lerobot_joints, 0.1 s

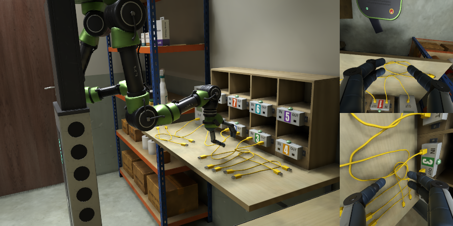R joints -7 0 104 -4 -108 13, 531 -200 948, 58 -14 -80, 80 -6 59, 46, tips 0 -32 145, 12 31 146, -12 31 146. L joints -27 -35 135 -43 -104 -66, 284 218 977, 27 0 -96, 0 100 0, 46, tips 0 32 145, 12 -32 146, -12 -31 146. Torso joints 755. Base. Camera -244 -1295 1402, 40 89 -23, 91 -42 -5
{"right_j1.pos": -7.1, "right_j2.pos": 0.0, "right_j3.pos": 104.2, "right_j4.pos": -3.5, "right_j5.pos": -108.5, "right_j6.pos": 13.5, "right_grip.pos": 36, "right_thumb_x.pos": 0.0, "right_thumb_y.pos": -32.0, "right_thumb_z.pos": 145.4, "right_index_x.pos": 11.5, "right_index_y.pos": 31.0, "right_index_z.pos": 146.4, "right_middle_x.pos": -11.5, "right_middle_y.pos": 31.2, "right_middle_z.pos": 146.4, "left_j1.pos": -27.4, "left_j2.pos": -34.8, "left_j3.pos": 135.3, "left_j4.pos": -43.4, "left_j5.pos": -104.3, "left_j6.pos": -66.3, "left_grip.pos": 37, "left_thumb_x.pos": 0.0, "left_thumb_y.pos": 32.1, "left_thumb_z.pos": 145.0, "left_index_x.pos": 11.5, "left_index_y.pos": -31.6, "left_index_z.pos": 146.1, "left_middle_x.pos": -11.5, "left_middle_y.pos": -31.1, "left_middle_z.pos": 146.3, "t1.pos": 754.6, "forward.pos": 0.0, "left.pos": 0.0, "turn_left.pos": 0.0}

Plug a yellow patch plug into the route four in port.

{"right_j1.pos": -4.8, "right_j2.pos": -2.2, "right_j3.pos": 107.0, "right_j4.pos": 11.8, "right_j5.pos": -108.3, "right_j6.pos": 34.5, "right_grip.pos": 37, "right_thumb_x.pos": 0.0, "right_thumb_y.pos": -32.2, "right_thumb_z.pos": 145.2, "right_index_x.pos": 11.5, "right_index_y.pos": 31.5, "right_index_z.pos": 146.3, "right_middle_x.pos": -11.5, "right_middle_y.pos": 31.3, "right_middle_z.pos": 146.3, "left_j1.pos": -27.5, "left_j2.pos": -34.8, "left_j3.pos": 135.4, "left_j4.pos": -43.4, "left_j5.pos": -104.3, "left_j6.pos": -66.3, "left_grip.pos": 37, "left_thumb_x.pos": 0.0, "left_thumb_y.pos": 32.7, "left_thumb_z.pos": 145.1, "left_index_x.pos": 11.5, "left_index_y.pos": -31.6, "left_index_z.pos": 146.1, "left_middle_x.pos": -11.5, "left_middle_y.pos": -31.4, "left_middle_z.pos": 146.3, "t1.pos": 754.6, "forward.pos": 0.0, "left.pos": 0.0, "turn_left.pos": 0.0}
